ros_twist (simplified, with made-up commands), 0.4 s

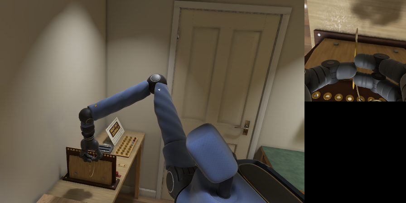R 451 -790 217, -8 -17 -98, 93 -36 -1, 0, tips 0 -10 159, 15 8 160, -15 8 160. Base. Camera 442 475 1073, -26 -91 -33, -97 25 7

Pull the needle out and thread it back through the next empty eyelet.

twist: {linear: {x: -0.010, y: -0.020, z: -0.012}, angular: {x: -0.03, y: 0.00, z: -0.14}}
gripper: {position: 0.000}
thumb: {thumb_x: 0.000, thumb_y: -0.004, thumb_z: 0.000}
index: {index_x: 0.000, index_y: 0.004, index_z: 0.002}
middle: {middle_x: 0.000, middle_y: 0.003, middle_z: 0.001}
cmd_vel: {linear: {x: 0.000, y: 0.000}, angular: {z: 0.000}}
